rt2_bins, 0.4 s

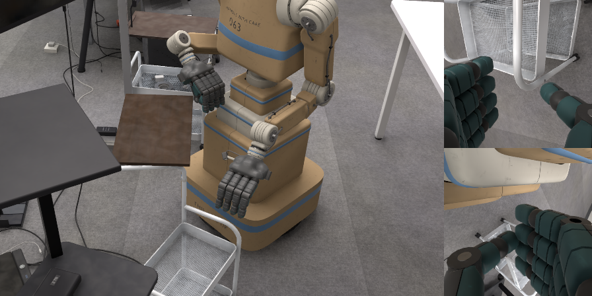R 204 -71 595, -1 72 -69, -2 69 72, 0, tips 0 -12 179, 43 7 183, 14 7 183, -14 7 183, -43 7 183. L 434 303 467, 63 18 -76, -72 -22 -65, 65, tips 0 47 180, 43 -44 184, 14 -44 184, -14 -44 184, -43 -44 184. Camera 1429 1185 1737, -57 -55 -61, -72 69 5

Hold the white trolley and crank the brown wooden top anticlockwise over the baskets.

0 130 126 128 128 128 128 254 128 128 128 128 128 128 128 128 128 128 128 128 128 128 128 150 123 110 130 128 128 171 128 123 128 128 133 128 128 133 128 128 133 128 128 133 128
